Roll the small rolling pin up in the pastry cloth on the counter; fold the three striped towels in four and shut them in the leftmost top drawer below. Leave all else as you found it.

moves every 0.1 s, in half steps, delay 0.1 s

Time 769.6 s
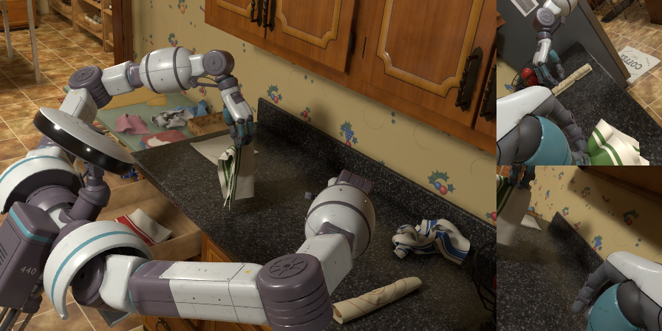C529 R572722587504596526515474595026t522535653i530581655m506582655e528668443 L505701659510599507440500580000t523448652i530430653m503439654e383679700

hold
hold
hold
hold
hold
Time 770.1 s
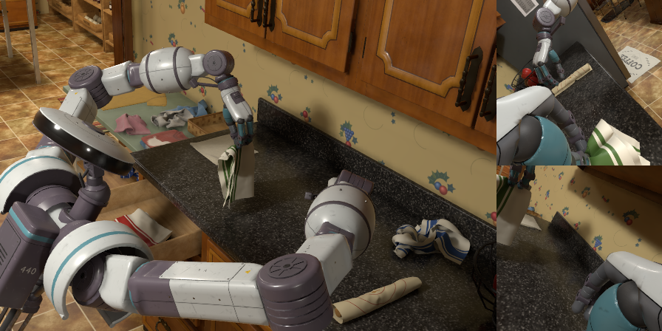C529 R572722587504596526515474595026t522535653i530581655m506582655e528668443 L505701659510599507440500580000t523448652i530430653m503439654e383679700

hold
hold
hold
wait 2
L488498503
L477498508
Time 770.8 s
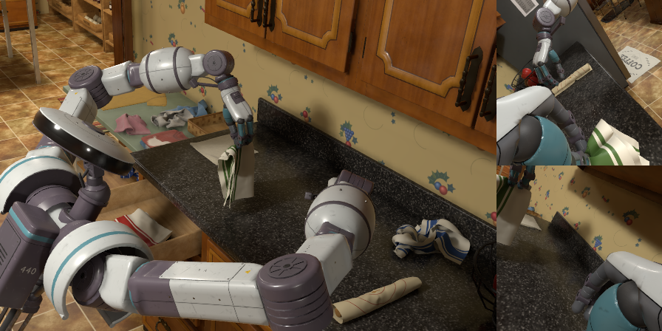C529 R572722587504596526515474595026t522535653i530581655m506582655e528668443 L505701659510599507440500580000t523448652i530430653m503439654e383679700

L469498512
L466498512
L465498514
L465498514
L464500515
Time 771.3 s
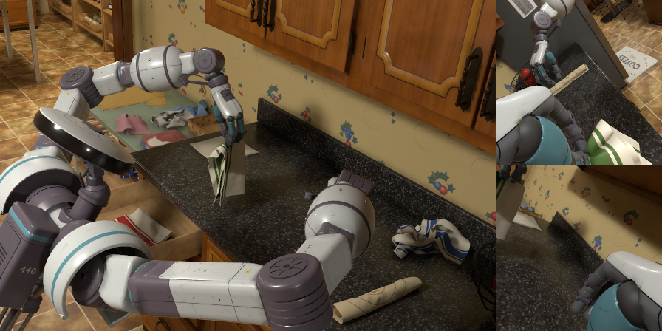C529 R572722587503596526515474595026t522535653i530581655m506582655e528668443 L497701662510599507440500580000t523448652i530430653m503439654e375680701

L461500516
L458500516
L458498516499500502500
L458498516
L455500517e459516502
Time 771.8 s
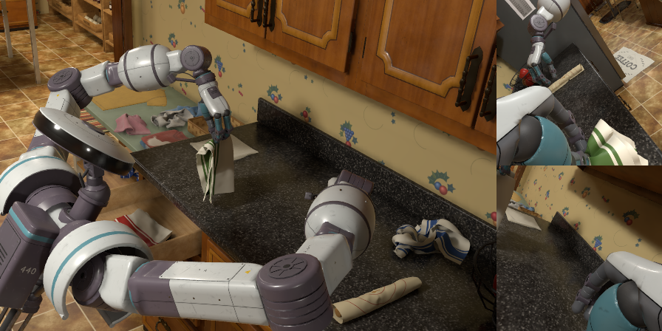C529 R572722587503596526515474595026t522535653i530581655m506582655e528669443 L486700666510599507440501580000t523448652i530430653m503439654e366682701

L454500518e459520502
L453500520
L453498517
L451500519
L449500519
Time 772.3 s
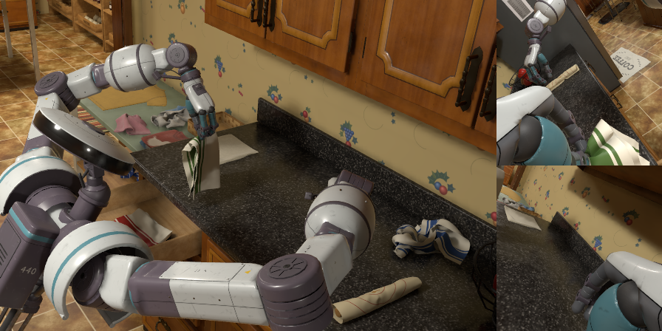C529 R572722587503596526515474595026t522535653i530581655m506582655e528669443 L476700670510599507440501580000t523448652i530430653m503439654e355686701

L449500519
L447498521
L446500520
L446500520499500502500
L443500520498500503500
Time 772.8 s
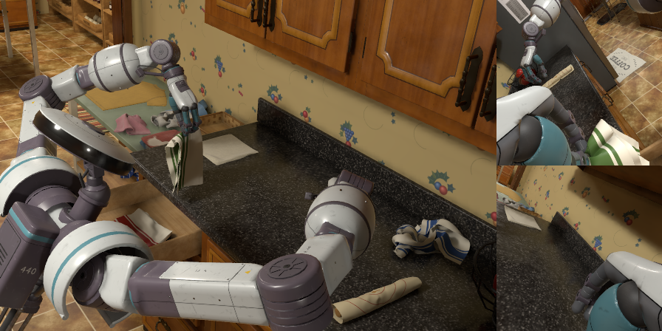C529 R572722587503596526515474595026t522535653i530581655m506582655e528669443 L461700676510599506440501580000t523448652i530430653m503439654e342690700

L440500520
L439502519
L439502519500500503500
L439502519499500504500e460526490
L440502520
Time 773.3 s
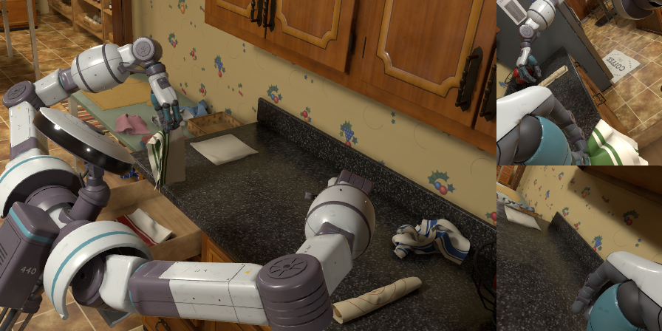C529 R572722587503596526515474595026t522535653i530581655m506582655e528669443 L445701681508599506440501580000t523448652i530430653m503439654e330694697

L446504520498500503500
L466502512
L486500505
hold
hold
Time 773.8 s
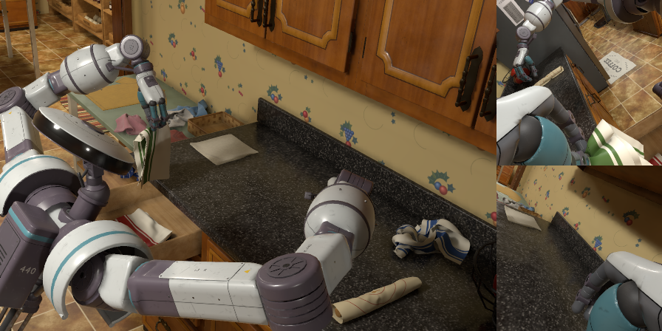C529 R572722587504596526515474595026t522535653i530581655m506582655e528668443 L436701684507600504440501580000t523448652i530430653m503439654e322699694

hold
hold
L477502508
L455504517499500502500
L446504522
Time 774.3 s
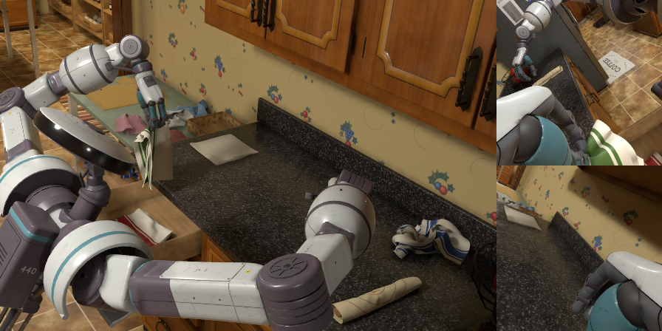C529 R572722587503596526515474595026t522535653i530581655m506582655e528668443 L433702685507600505440500580000t523448652i530430653m503439654e321699694

L448504524499500502500
L452506524
L457506525
L458510526500500503500
L460516527
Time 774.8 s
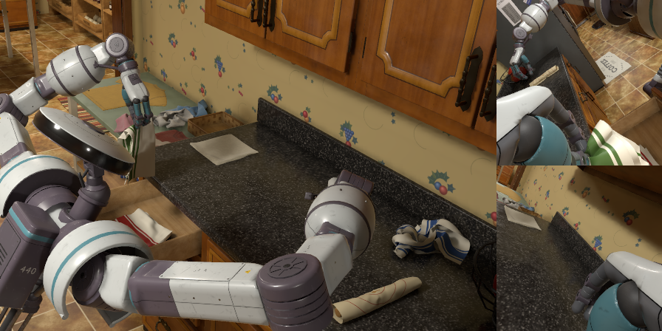C529 R572722587503596526515474595026t522535653i530581655m506582655e528668443 L422703690506600504440501580000t523448652i530430653m503439654e313704690

L460526527
L461534529
L464540528499500502500
L468544526
L473544523
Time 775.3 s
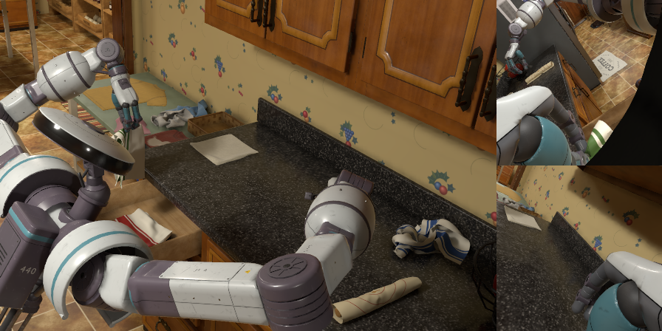C529 R572722587504596526515474595026t522535653i530581655m506582655e528668443 L411711698505600503440501580000t523448652i530430653m503439654e305709686

L477544518
L484544515
L489542512
L492540511
L493540510
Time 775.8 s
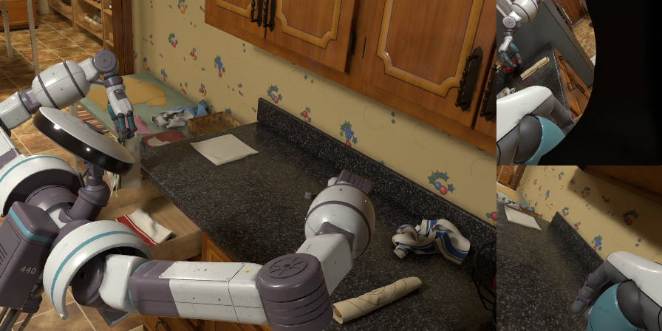C529 R572722587504596526515474595026t522535653i530581655m506582655e528668443 L406723702505600503440501580000t523448652i530430653m503439654e300713683

L494540508
L495540506
L495538506
L496538505
L498538503
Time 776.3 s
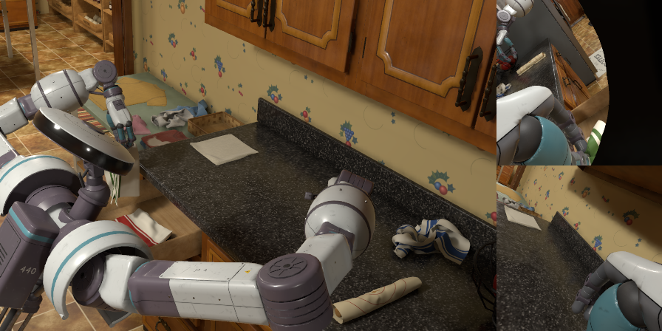C529 R572722587504596526515474595026t522535653i530581655m506582655e528668443 L405733704505600503440501580000t523448652i530430653m503439654e297715681

L498538503e489500492
L500536503
L500532503
L500522500
hold
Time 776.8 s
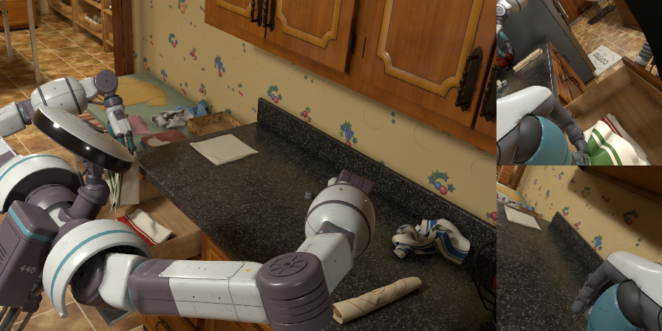C529 R572722587503596526515474595026t522535653i530581655m506582655e528668443 L404742705505600503440501580000t523448652i530430653m503439654e295716679

hold
hold
hold
hold
hold
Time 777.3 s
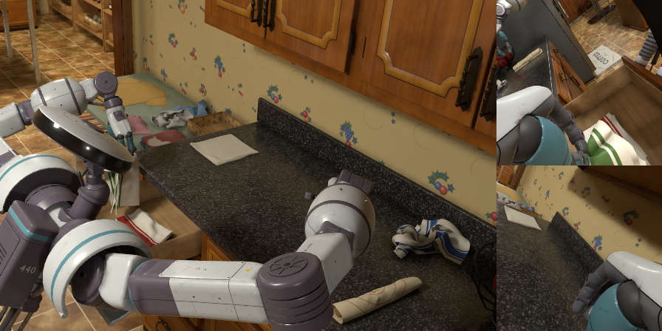C529 R572722587504596526515474595026t522535653i530581655m506582655e528668443 L405742705505600503440501580000t523448652i530430653m503439654e295716679

hold
hold
hold
hold
hold
hold
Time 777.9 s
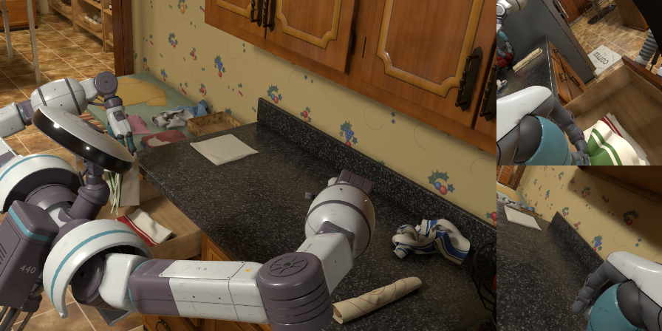C529 R572722587504596526515474595026t522535653i530581655m506582655e528668443 L405742705505600503440501580000t523448652i530430653m503439654e295716679

hold
hold
hold
L502510501
L502522501
L503528500501500498500
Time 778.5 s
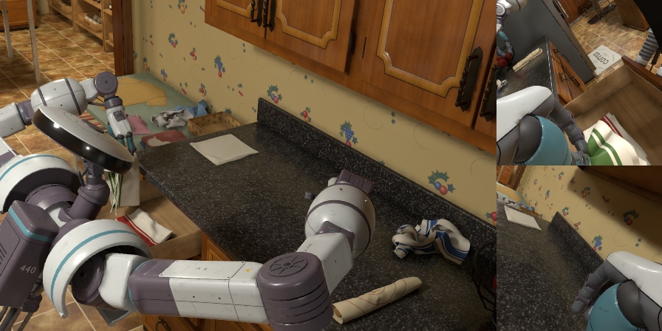C529 R572722587504596526515474595026t522535653i530581655m506582655e528668443 L405743705505600503440501580000t523448652i530430653m503439654e295716679

L502528497
L504528495
L505526494
L509524492
L511524488
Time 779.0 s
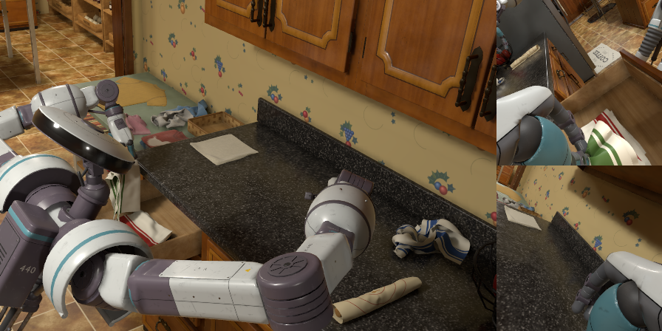C529 R572722587504596526515474595026t522535653i530581655m506582655e528668443 L406750705506600504440500580000t523448652i530430653m503439654e294717678

L513524482
L517522477
L520520473
L523520469
L524520468
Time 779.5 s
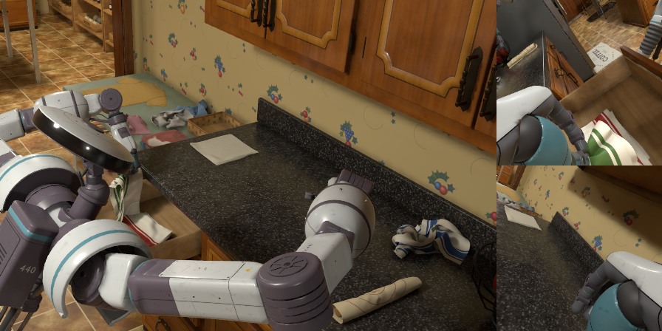C529 R572722587504596526515474595026t522535653i530581655m506582655e528668443 L409756700506600504440500580000t523448652i530430653m503439654e294718678

L524522468
L521524471
L520526473
L519528474
L519530474
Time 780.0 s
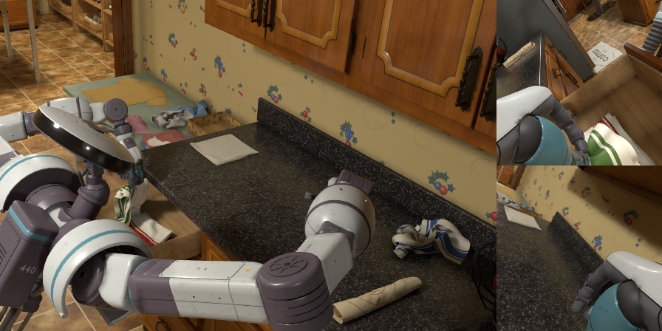C529 R572722587504596526515474595026t522535653i530581655m506582655e528668443 L415762692505600504440500580000t523448652i530430653m503439654e295717679

L521532475
L521532475500500497500
L518532476
L517532477
L518532476
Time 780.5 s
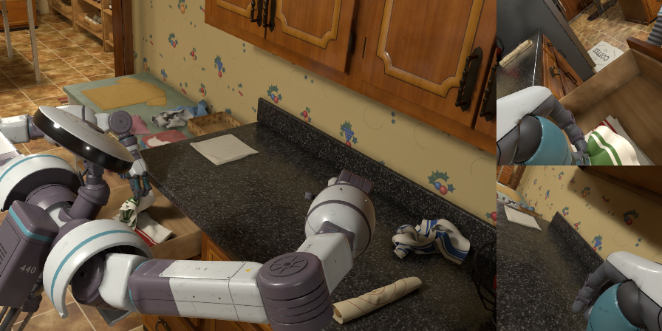C529 R572722587504596526515474595026t522535653i530581655m506582655e528668443 L420770686506600504439501580000t523448652i530430653m503439654e297717680

L517532477
L517530477
L517530477
L515528479
L514528481
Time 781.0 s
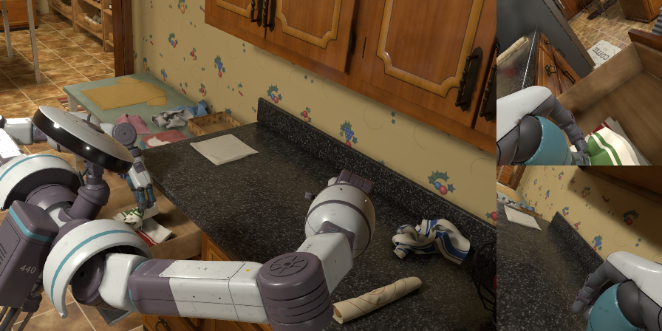C529 R572722587504596526515474595026t522535653i530581655m506582655e528668443 L425779680506600504439501580000t523448652i530430653m503439654e300716683

L514528481
L516526482
L515524484
L512524484
L512522484
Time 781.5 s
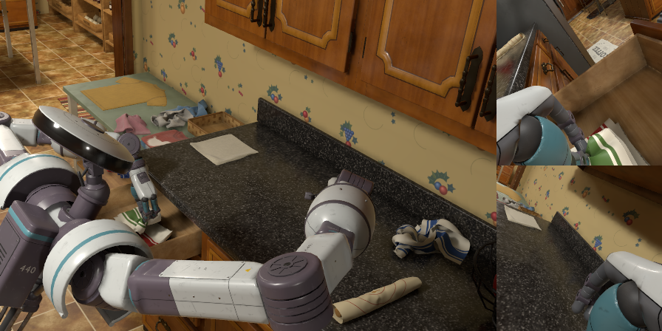C529 R572722587504596526515474595026t522535653i530581655m506582655e528668443 L429786675506600504439501580000t523448652i530430653m503439654e304715685

L511522486
L510520487e510506507
L508518489
L506510492
hold
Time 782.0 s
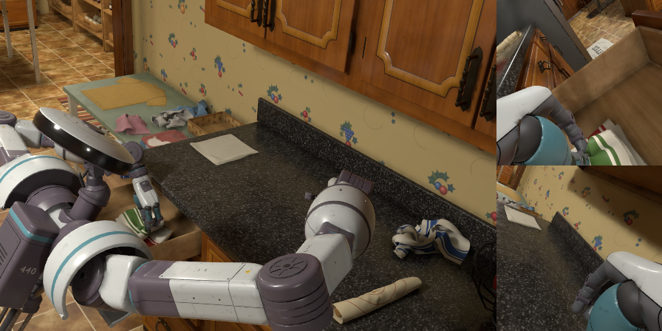C529 R572722587504596526515474595026t522535653i530581655m506582655e528669443 L431791672506600504439501580000t523448652i530430653m503439654e306715687

hold
hold
hold
L502504497
L505510494
